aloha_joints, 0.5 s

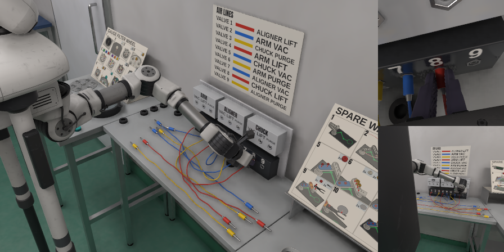R joints -5 95 110 96 135 72 -101, 796 -355 53, 71 -6 -70, -9 -100 0, 12. Torso joints 689. Camera -102 -963 917, 58 60 -55, 72 -69 -1
[-0.081, 1.650, 1.926, 1.671, 2.364, 1.257, -1.768, 0.11, 0.689]

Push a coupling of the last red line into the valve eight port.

[-0.082, 1.649, 1.926, 1.675, 2.367, 1.259, -1.772, 0.25, 0.689]
